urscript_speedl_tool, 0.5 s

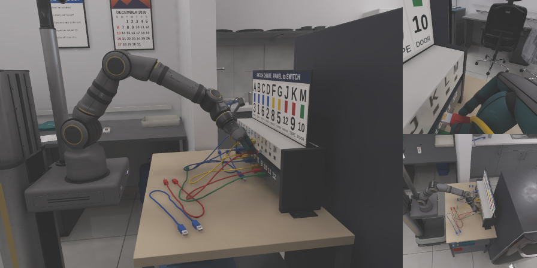R 155 248 796, 60 80 7, 4 6 -100, 9, tips 13 16 104, 15 39 104, 6 38 54. Base. Camera 394, -1 23 97, 100 3 0

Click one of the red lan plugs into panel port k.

speedl(in_tool([0.008, 0.005, 0.004, 0.02, -0.01, 0.15]), a=5)
rq_move(255)
set_thumb([0.000, 0.000, 0.000])
set_index([0.000, 0.000, 0.000])
set_middle([0.000, 0.000, 0.000])
set_base([0.000, 0.000, 0.000])
